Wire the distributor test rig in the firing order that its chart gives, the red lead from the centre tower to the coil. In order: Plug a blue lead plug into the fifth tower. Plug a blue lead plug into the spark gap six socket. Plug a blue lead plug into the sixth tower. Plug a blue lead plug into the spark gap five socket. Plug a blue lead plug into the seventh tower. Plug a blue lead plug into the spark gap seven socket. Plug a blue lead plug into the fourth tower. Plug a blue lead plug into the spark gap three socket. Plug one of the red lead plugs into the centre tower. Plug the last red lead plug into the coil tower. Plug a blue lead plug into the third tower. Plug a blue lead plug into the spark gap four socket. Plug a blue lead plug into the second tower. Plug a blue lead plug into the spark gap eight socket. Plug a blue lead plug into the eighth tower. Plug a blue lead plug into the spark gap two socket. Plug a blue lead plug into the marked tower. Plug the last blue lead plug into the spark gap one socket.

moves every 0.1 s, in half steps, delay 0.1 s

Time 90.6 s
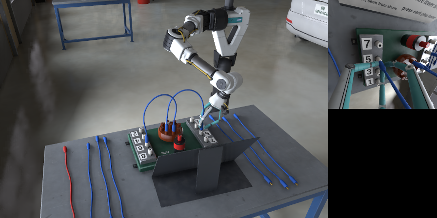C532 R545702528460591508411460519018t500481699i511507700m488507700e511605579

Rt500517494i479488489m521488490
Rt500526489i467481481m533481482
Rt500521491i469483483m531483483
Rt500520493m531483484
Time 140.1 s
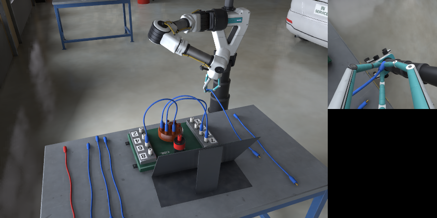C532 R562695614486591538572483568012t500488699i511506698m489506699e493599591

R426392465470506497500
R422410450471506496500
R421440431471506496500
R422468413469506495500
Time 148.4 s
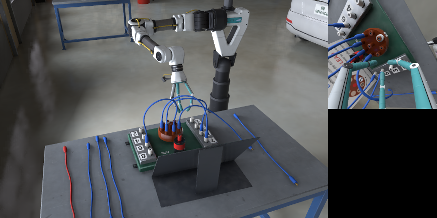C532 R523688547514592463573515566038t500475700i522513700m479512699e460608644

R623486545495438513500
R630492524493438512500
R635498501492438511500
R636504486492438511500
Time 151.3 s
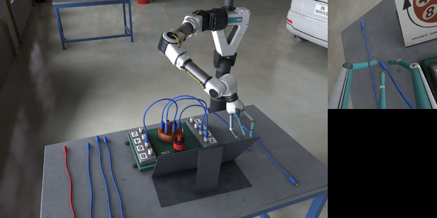C532 R598708513539589476424546547038t500475700i522513700m478513699e505610582

R513508505487496502500e504496497
R526518507476494503500e507492495
R536526510465490502500e514492491
R544536514459488501500
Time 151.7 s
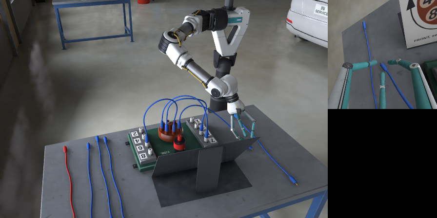C532 R601710513539586468422549539038t500475700i522513700m478513699e506609581

R544540514458488503500t500502499i497499499m501499499
R534546518463490501500t500501500i499500500m501500500
R520552517472492501500
R501554519
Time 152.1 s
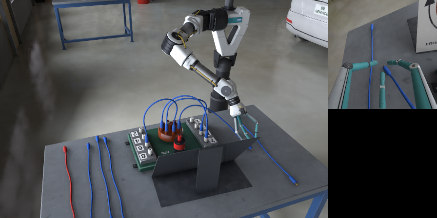C532 R607716514541579454420555525036t500476699i521512700m479512699e509610580

R488552519491498500500t500502500i498499500m501499500
R485540515t500504499i494497498m504497499e494526506
R489528512t500502500i498498500m501499500
R494516508t500501500i499499500m501499500
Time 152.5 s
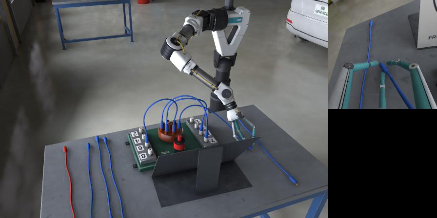C532 R605724516542576450420557521030t500478699i518510699m481511699e508617581

R499512506t500505499i494496499m506497499
Rt500502500i498499500m501499500
Rt500502499i497498499m502499499
Rt500507499i492496498m508496498
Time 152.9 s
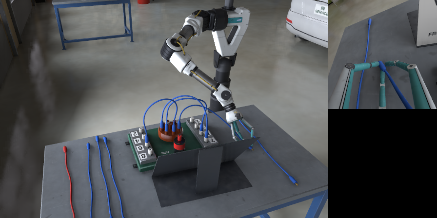C532 R605726516542576450420557520023t500481699i515508699m485509698e508618581

Rt500501501i499500501m500500501
Rt500502502i499499502m501499502
Rt500501500i498499500m501499500
Rt500507497i491495496m509495497
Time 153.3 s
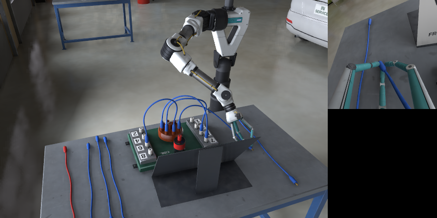C532 R605726516542576450420557520018t500484700i512507700m487508699e508618581

hold
Rt500509497i489494496m511494496
R501496503t500509498i488493496m512493496
R501486503t500510497i487492495m513493495
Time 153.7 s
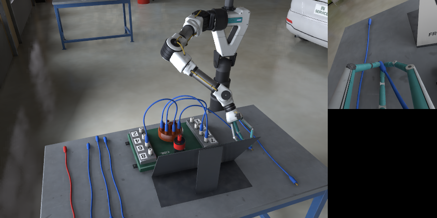C532 R605727516542576450420557520013t500486698i510506699m489506698e508618581

R501472503t500511497i486491495m514492495
R503454504t500512496i485491494m515491494
R503444504
R503454504
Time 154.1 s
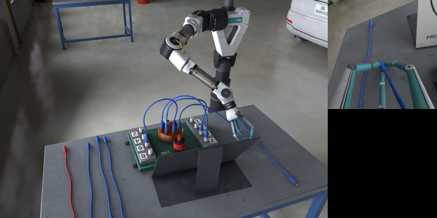C532 R605721516542576450420557520013t500486698i510506699m489506698e507615582

hold
R501490503
hold
hold
R494492506500498504500
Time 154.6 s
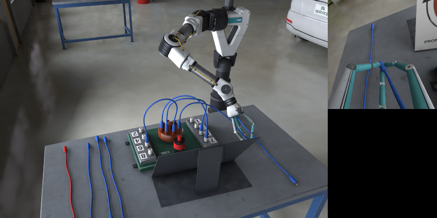C532 R605718516541576450420557520013t500486698i510506699m489506698e506613582

R483486511501494512500
R467476519501488523500e493452501
R452470527501484532500e492442502
R440464532502480539500e488432505
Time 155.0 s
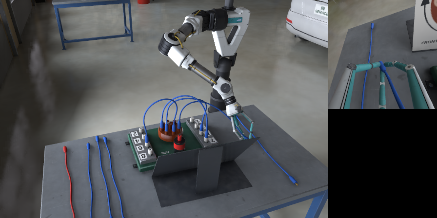C532 R602717518539578452417552518013t500486698i510506699m489506698e505610582

R433460537503478542500e485436510
R430458538504476543500e475456516
R430458538506474544500e471468521
R428460537509474543500e474470520
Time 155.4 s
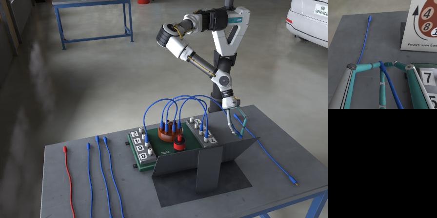C532 R591711523526586456406532508013t500486698i510506699m489506698e503600583

R429460535509472543500e479462518
R431460536509472543500e476476519
R433458537512472542500e476484519
R431460536514472541500e483484516
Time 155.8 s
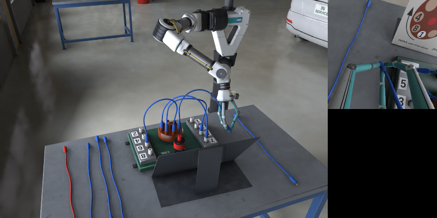C532 R578705529511592462401509493013t500486698i510506699m489506698e499594587

R429460535514472541500
R431460536515472540500
R431460536515472540500e483488516
R431460536518472539500e484496514
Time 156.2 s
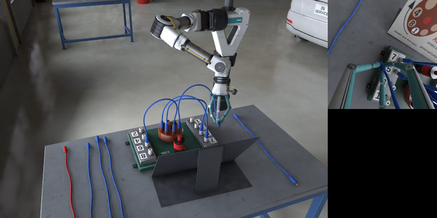C532 R565699535494595470403487477012t500486698i510506699m489506698e496591589

R431462536518472539500
R433466532519474537500
R435472529518476534500
R442488519515482526500e492504507
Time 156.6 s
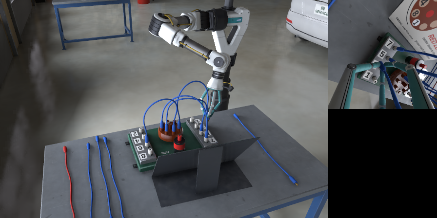C532 R551693541476594477415469458012t500486698i510506699m489506698e494588592

R451504510512486520500e487520507
R467518503e488526505
R480520499e492524502
R492512498501500503500
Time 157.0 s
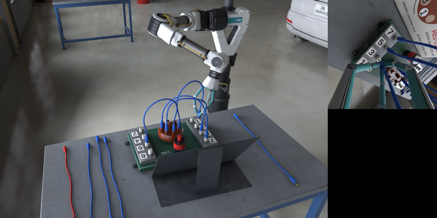C532 R543693543468593481421463450012t500486698i510506699m489506698e492590592

Rt500511497m516492494
hold
hold
hold
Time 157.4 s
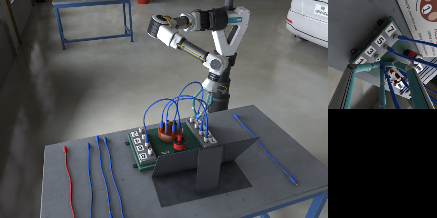C532 R541695542467593482422463450012t500486699i510505699m489506698e492592592

hold
R499506502500500496500
R499514502502498492500
R495522502502498488500
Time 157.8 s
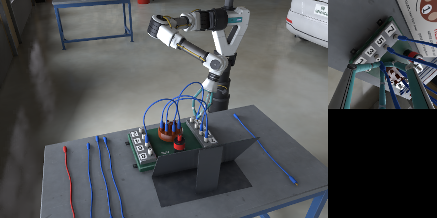C532 R541696542468593482422463450012t500486699i510505699m490506698e492592592

R495522502502498488500
R495520502i484492493m515491493
R496514503
R495512504501500498500
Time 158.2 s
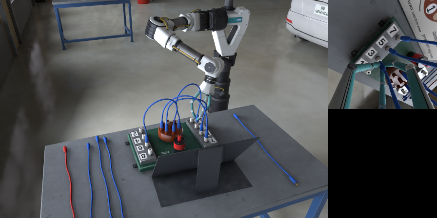C532 R541700542474595483420469449012t500486699i510505699m490506698e489594595

R494512503
R496512503
R499510502
R501508503
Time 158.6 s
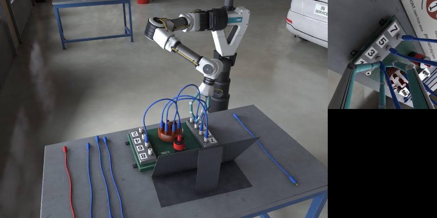C532 R540702542475595483420469449012t500486699i510505698m489506698e488595595

hold
hold
R501502503
hold
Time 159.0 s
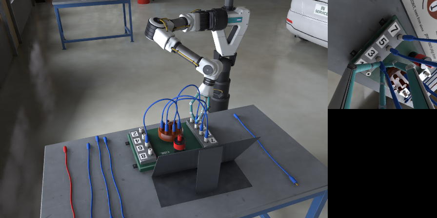C532 R540702542475595483420469449012t500486699i510505698m489506698e488596595

hold
R503500504499500502500t500519493i475486489m524486489
R504502502498500504500t500527488i467481482m533480482
R505508503i466481482
R505514503i466481481m534480481
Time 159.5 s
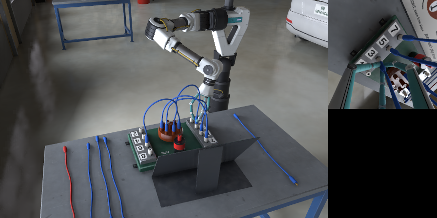C532 R540703543474595483420469449011t500487698i509505698m490506698e489596595

R503518504t500525490i466480481m534479481
R503524504i466479481
R501528503
R501530503502500501500
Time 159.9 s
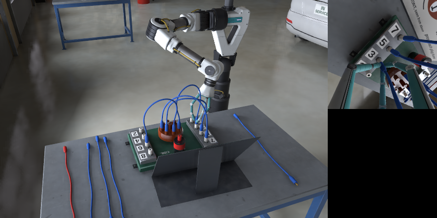C532 R541704542473595482420468449011t500489697i509506698m490507697e490596594

R501524503t500525489m533480482
hold
R499514502
R497506501
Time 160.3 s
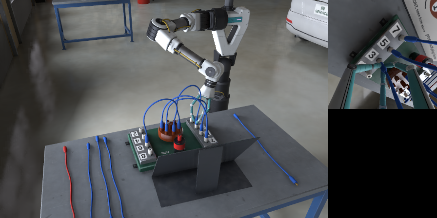C532 R541705543472594482421467449011t500491696i509508698m490509697e491597593

R497500501
R497494501
R497494501
hold
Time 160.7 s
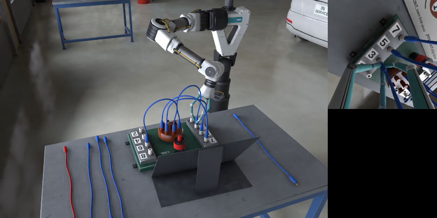C532 R540705543473595482421467449011t500489697i509507698m490507697e490597593

Rt500526489i466481482m533481483
hold
hold
Rt500514495i482490492m517490493
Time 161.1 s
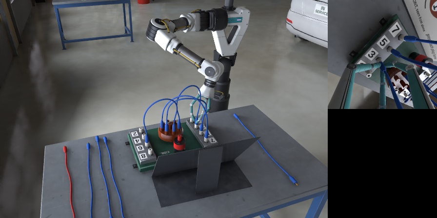C532 R540704542473595483420468449013t500487697i510506698m489507698e490597594

R499498502t500499500i500499500m500499500
Ri501500500m499500500
Rt500499500i501501500m499501500
Rt500500499i501501500m499501500
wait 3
R506494506t500501500
R515488510
R527476521e510486494
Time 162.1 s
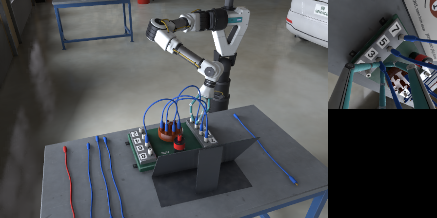C532 R540704543473595483420468449017t500485697i512507699m487508698e490597594

R543464534
R551462554t500495502i499499500m499500501
R547468577t500499501i495497498m504497499
R533484596500502500500t500503500i493496497m508495498
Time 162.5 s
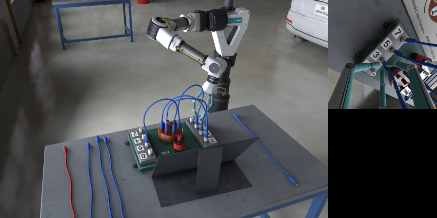C532 R547700548473595482420468449019t500483698i512507699m486508699e492593592

R517500613498506499500t500499501i504502501m497501501
R506508612497520496500
R499512599496538491500
R498510576493556487500e472514523
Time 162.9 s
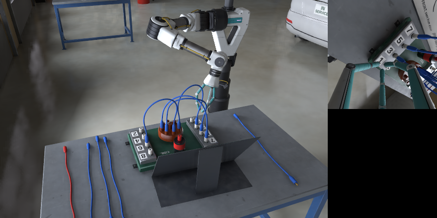C532 R549699563473595482419468452020t500482699i513508699m486508699e490594594

R496508559492570485500
R497506548492578485500
R495506543492584485500
R493506539491586486500
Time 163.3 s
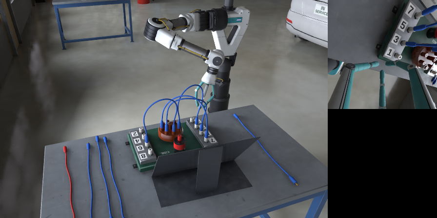C532 R549701575475596487405473485023t500482699i515509699m484509699e486597597

R488506539491586486500
R485506537490586488500e466512539
R481508535492586489500
R479510532493586492500
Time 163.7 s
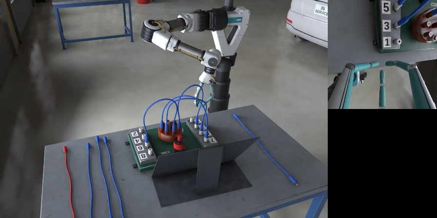C532 R547702581479598494407482532023t500482699i515509699m484509699e482600602

R474510527495588493500
R471510521497588494500
R467510514496588495500
R464510508497586496500
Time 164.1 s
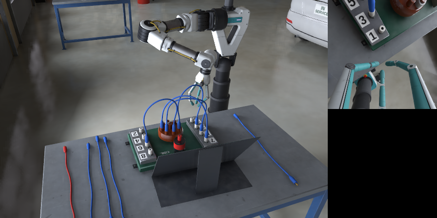C532 R542705586482598502438488578023t500482699i515509699m484509699e475603610

R462510503496586498500
R460510499498588499500
R461510497499588502500
R461508493501588503500
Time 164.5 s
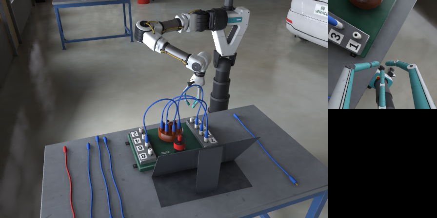C532 R537707587486599507476489597023t500482699i515509699m484509699e471605616

R461508493500586504500
R461508493502584505500e485502528
R461508493501582507500e486500527
R467506494503572506500
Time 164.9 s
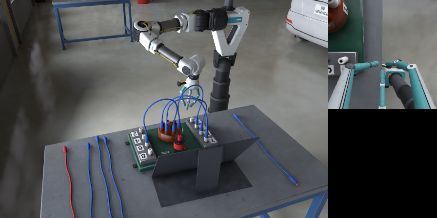C532 R530708586489598514525489596023t500482699i515509699m484509699e468606621

R476504494502556505500
R486502497501536503500
R493500501501518503500
hold
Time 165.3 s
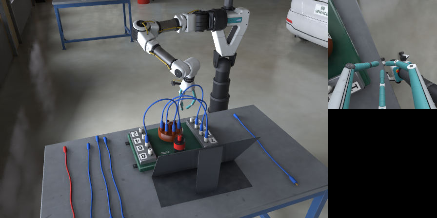C532 R526710585492598519557489581023t500482699i515509699m484509699e467606624

R501498503499502502500
hold
hold
R504496502500500500500
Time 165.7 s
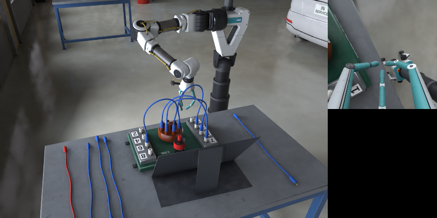C532 R525710585492598519560490579023t500482699i515509699m484509699e467606624

B500497500
B501493500
R499498502 B501487500
B501480501
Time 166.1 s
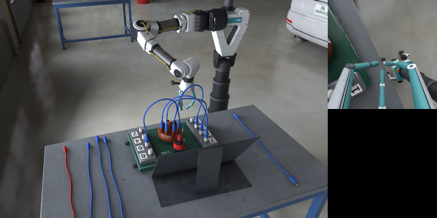C532 R525709585492598519560490579023t500482699i515509699m484509699e466606623

B502474501
B503469501
B503465500
B503460501
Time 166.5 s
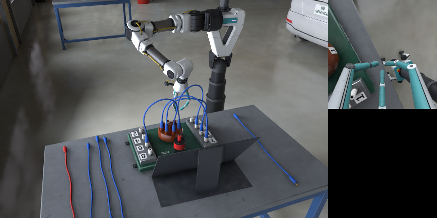C532 R515710582492598519560490579023t500482699i515509699m484509699e456606621

B503456501
B504451501
B504447501
B504443501
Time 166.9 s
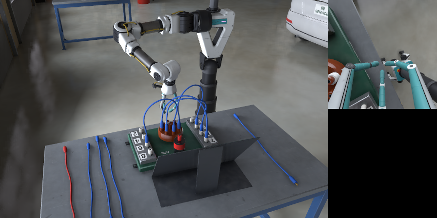C532 R495710575492598519560490579023t500482699i515509699m484509699e433606613

B505441501
B505438502
B505435502
B505433502
